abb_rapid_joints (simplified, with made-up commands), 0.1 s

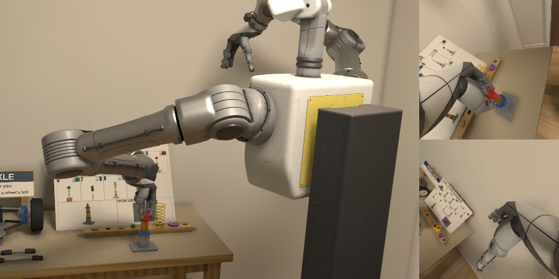R joints 94 74 -47 110 -94 98 -122, 525 -202 584, 0 0 -100, 100 0 0, 104, tips 9 -10 133, 25 112 135, 7 113 135, -11 113 131. L joints 50 57 -76 118 49 -41 19, 551 127 114, 0 1 -100, -49 87 1, 19, tips 16 -33 134, 25 -68 135, 7 -68 134, -11 -45 63. Torso joints 831. Base. Camera -839 1092 734, 74 -64 -21, -65 -76 6
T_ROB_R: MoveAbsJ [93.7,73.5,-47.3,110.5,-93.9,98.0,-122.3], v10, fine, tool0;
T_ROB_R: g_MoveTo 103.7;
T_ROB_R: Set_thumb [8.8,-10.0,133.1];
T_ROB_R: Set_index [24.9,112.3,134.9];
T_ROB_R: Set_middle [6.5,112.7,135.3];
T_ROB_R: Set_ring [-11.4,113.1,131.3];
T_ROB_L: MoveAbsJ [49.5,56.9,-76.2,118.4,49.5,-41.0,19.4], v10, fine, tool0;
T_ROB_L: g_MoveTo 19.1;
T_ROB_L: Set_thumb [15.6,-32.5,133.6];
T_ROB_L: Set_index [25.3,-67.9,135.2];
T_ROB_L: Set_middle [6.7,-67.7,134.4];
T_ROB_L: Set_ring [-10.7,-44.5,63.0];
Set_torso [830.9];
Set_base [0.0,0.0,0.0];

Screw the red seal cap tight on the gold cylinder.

T_ROB_R: MoveAbsJ [93.7,73.5,-47.3,110.5,-93.8,98.1,-122.3], v10, fine, tool0;
T_ROB_R: Set_thumb [8.8,-9.9,133.1];
T_ROB_L: MoveAbsJ [61.5,57.5,-84.8,113.3,80.9,-34.1,-17.2], v500, fine, tool0;
T_ROB_L: g_MoveTo 4.1;
T_ROB_L: Set_thumb [16.7,-49.2,128.6];
T_ROB_L: Set_index [24.1,-58.5,132.4];
T_ROB_L: Set_middle [6.5,-60.8,132.4];
T_ROB_L: Set_ring [-10.7,-45.2,61.0];
Set_base [0.1,0.1,0.0];
